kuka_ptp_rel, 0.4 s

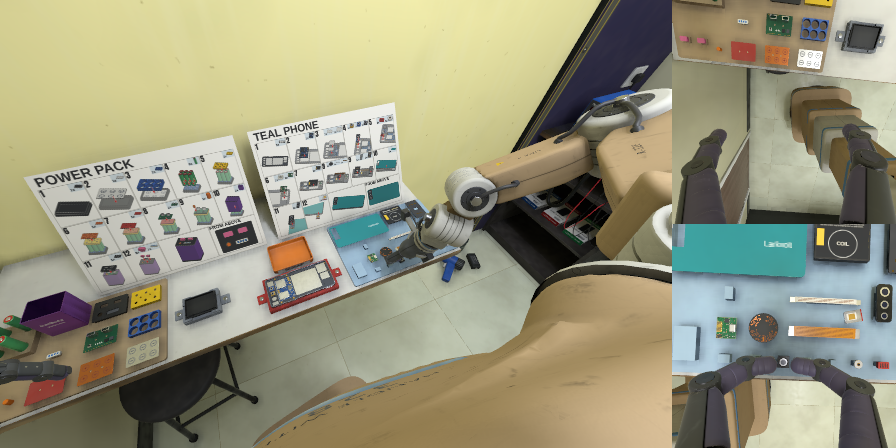R joints 80 66 -121 120 -41 -39 -132, 327 -386 25, 34 -5 -94, -14 -99 0, 13, tips 0 -15 130, 0 14 131. L joints 132 43 -129 124 -67 19 -105, 329 307 236, 0 0 -100, 0 -100 0, 126, tips 0 75 146, 0 -74 147. Torso joints 553. Base. Head -30 50. Camera 84 -40 618, 55 -33 -77, -51 -86 0

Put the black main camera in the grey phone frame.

R: PTP_REL {A1 -1.20, A2 -0.56, A3 -0.19, A4 -1.26, A5 1.80, A6 -0.07, A7 -1.17}
R: GRIP(13.0)
L: PTP_REL {A1 0.02, A2 0.02, A3 0.00, A4 0.05, A5 0.00, A6 -0.01, A7 0.03}
